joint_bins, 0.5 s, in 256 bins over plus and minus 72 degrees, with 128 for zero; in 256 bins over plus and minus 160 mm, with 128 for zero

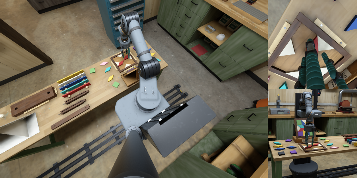R joints 33 -23 65 75 -12 46 -14, 638 -162 46, 0 0 -100, -14 -99 0, 57. Torso joints 811. Base. Camera -12 140 839, 31 -19 -93, -52 -85 0

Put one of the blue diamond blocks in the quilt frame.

137 140 125 129 126 129 147 119 128 128 128 128
